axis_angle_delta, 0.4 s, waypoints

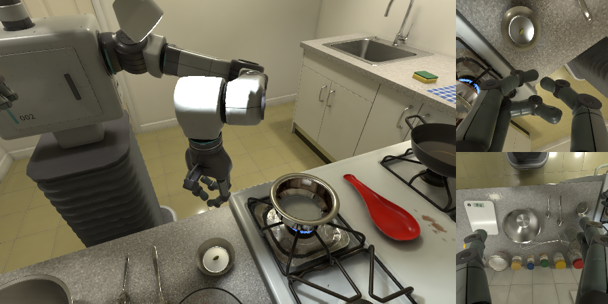R 489 34 417, 0 0 -100, 0 100 0, 126, tips 0 -75 146, 12 74 147, -12 74 147. L 504 353 128, 0 0 -100, -67 -74 0, 0, tips 0 20 141, 12 1 141, -12 22 98. Camera 843 288 535, -74 23 -63, 33 94 -4

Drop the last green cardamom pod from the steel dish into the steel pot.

right position: 0.1 0.0 0.0; rotation: 0.14 0.98 0.11 0.1
left position: 6.7 -1.2 -6.7; rotation: -0.01 -0.02 -1.00 15.1; thumb: 0.0 0.0 0.1; index: 0.0 0.0 0.0; middle: 0.0 0.0 0.0
